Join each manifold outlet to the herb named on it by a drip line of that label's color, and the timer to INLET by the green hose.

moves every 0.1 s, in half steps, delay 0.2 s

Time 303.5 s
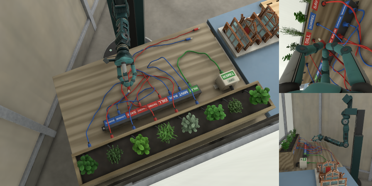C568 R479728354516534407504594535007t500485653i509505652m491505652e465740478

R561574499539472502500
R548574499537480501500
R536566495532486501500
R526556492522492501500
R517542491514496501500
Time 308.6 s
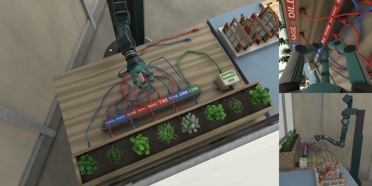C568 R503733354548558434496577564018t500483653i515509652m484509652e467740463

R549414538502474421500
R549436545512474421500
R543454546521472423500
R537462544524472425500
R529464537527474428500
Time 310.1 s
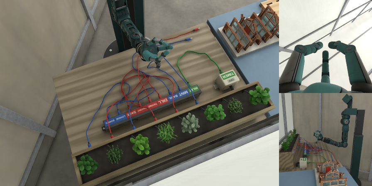C568 R524690379562429467516471594018t500483653i515509652m484509652e464740473

R491492521528468433500
R493498520531468430500
R491502518533466430500
R491506516535466431500
R492510514537466432500
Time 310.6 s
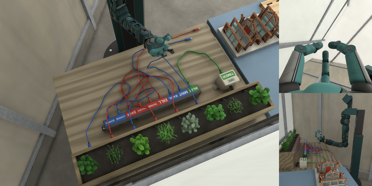C568 R521687384526413457468451581018t500483653i515509652m484509652e462740475

R496518512540468435500
R498524509543468437500
R504530508546470440500
R507536508549470442500
R514544508552470444500
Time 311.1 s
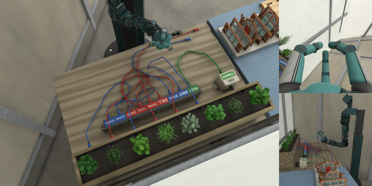C568 R518690386495425434425459552018t500483653i515509652m484509652e459740476

R521548509556470450500
R532554511561470453500
R542558514563468457500
R553562523565466461500
R561562529567464465500
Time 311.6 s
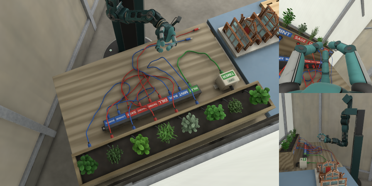C568 R523704388491474404401490512018t500483653i515509652m484509652e456740475

R570562541566462470500
R577560554566458473500
R581550569567454475500
R579532581564450476500
R574528591563448477500
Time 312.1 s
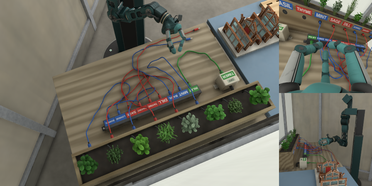C568 R540721397522530407404521484018t500483653i515509652m484509652e458740474

R565534600563448483500
R551544602563448490500
R536550601562450495500
R524552594561454496500
R514552587560458498500
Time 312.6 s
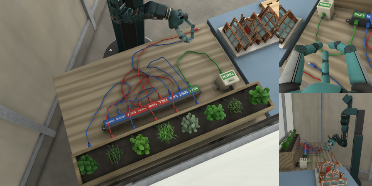C568 R557730419559562448419548466018t500483653i515509652m484509652e462740472

R506552575554464498500
R500548566550470500500
R496542555540478500500
R496538542529484502500
R495528526516492502500
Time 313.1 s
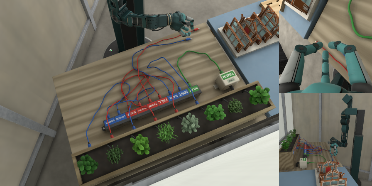C568 R561745445569572511434569469018t500483653i515509652m484509652e463740472

hold
hold
hold
R520510507500498500500t500502500i498499500m503498500
R539520518t500507497i492496496m508496496
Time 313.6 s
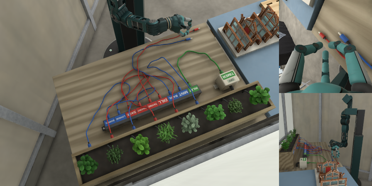C568 R561750451567570526435572474018t500483653i515509652m484509652e462740473

R551526522500498500500t500502500i498499500m501499500
R547524521500498500500t500506498i494496497m506496497
R529516512t500511495i487493493m513493493
Rt500498501i502501502m499501502
R500500500i505503503m495503503
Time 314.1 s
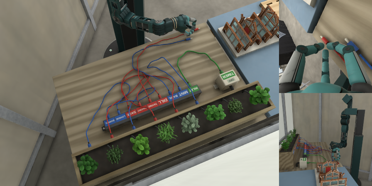C568 R569755455566570527435572473009t500487652i511506651m489507651e465741470

hold
R502502501
R506514502
R512526504
R509526504
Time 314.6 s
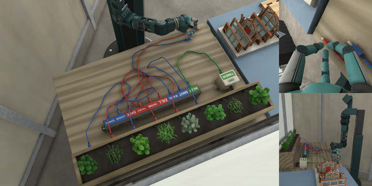C568 R571756456566570527436572473011t500486653i512507652m488507652e466741470

R503518502
hold
R500504500
hold
Ri501501501
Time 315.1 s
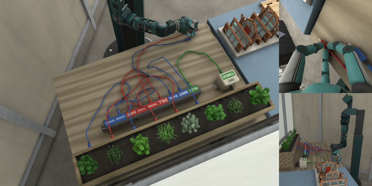C568 R572760457566569527436572473011t500486653i512507652m488507652e466740469

Ri490494497m510494497
Ri483490492m517490492
hold
Ri487493493m513493493
hold
hold
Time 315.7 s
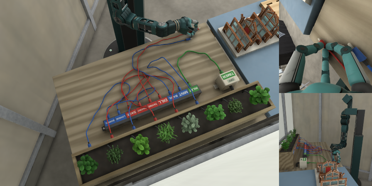C568 R572761457566570527436572473006t500486653i508505652m491505652e466741469

Rm513493492
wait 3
R498486499
R497468498
R491446496
R486438495
R489454494
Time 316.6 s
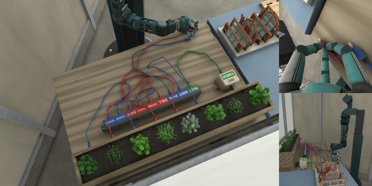C568 R572758456566570527436572473006t500486653i509505652m491505652e466741469

hold
hold
hold
hold
R499474479498510486500
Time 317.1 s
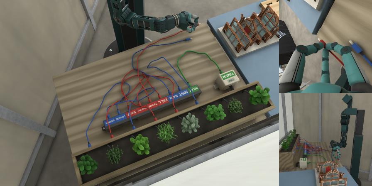C568 R570749455566570527436572473006t500486653i509505652m491505652e467741469

R498448456496520472500
R498432443495528464500
R501430440495532461500
R500434437498534460500
R502440431498536463500
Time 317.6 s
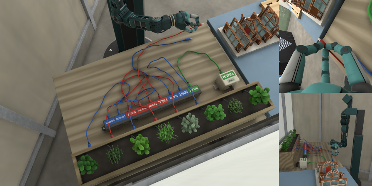C568 R570739447581556515447582480006t500486653i509505652m491505652e464740471

R503456424501540468500
R506470416503546472500
R508486408507548480500
R510498402511550488500
R511502400514550495500
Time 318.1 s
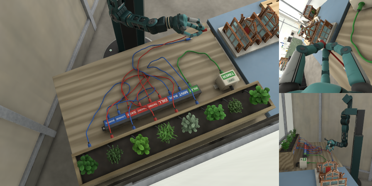C568 R572726426594531484468595495006t500486653i508505652m491505652e461740474

R511504403513548500500
R512500406512546501500
R510500407513546503500
R512500406515546504500
R512502401516546505500
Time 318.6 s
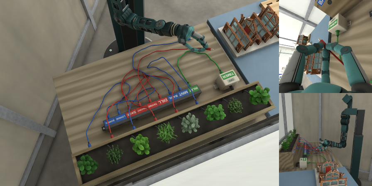C568 R574727400581532450474595518006t500486653i508505652m491505652e468740468

R513502397520546507500
R514500393522546511500
R515502391524542518500
R516506394527536523500
R518510403526528525500
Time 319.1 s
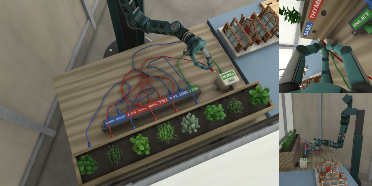C568 R577728374553547430480588543006t500486653i508505652m491505652e487737457

R518514418525520524500
R514516435518512519500
R511512453512508511500
R505508474505504506500
hold
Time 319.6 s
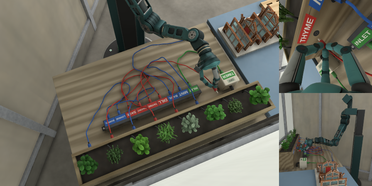C568 R580731354530568433475574563006t500486653i508505652m491505652e507724440

hold
hold
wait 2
R503500500
hold
hold
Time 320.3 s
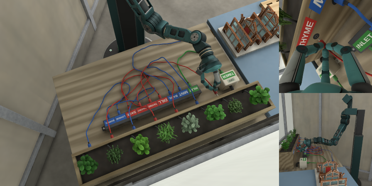C568 R581733350526570434474571565006t500486653i508505652m491505652e509721438

hold
R502498494503500500500
R504498488503502500500
R505498484
R505500484
R506498482
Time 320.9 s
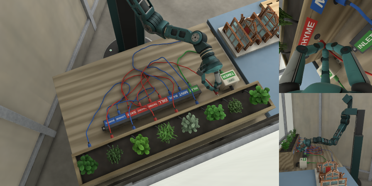C568 R582732350527571434474571566006t500486653i508505652m491505652e510720437

R507500485
R504500491
R502500494
hold
hold
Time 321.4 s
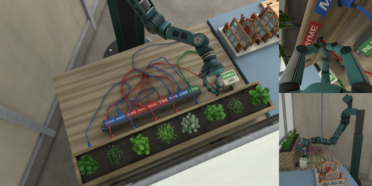C568 R583732346526571434474570566006t500486653i509505652m491505652e512718434

R503500490
R503500482
R504498478
R503498477
R503500477
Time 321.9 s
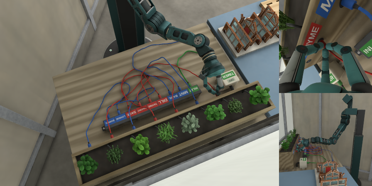C568 R583732345526571435474570566006t500486653i509505652m491505652e513717434

R504498475
R504498475
R503498477
R503500490
R502500501
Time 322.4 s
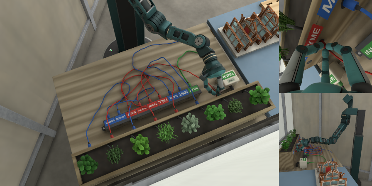C568 R584732344526572435474570567006t500486653i509505652m491505652e513715432

R501500506
R500500507
hold
R501500506
hold
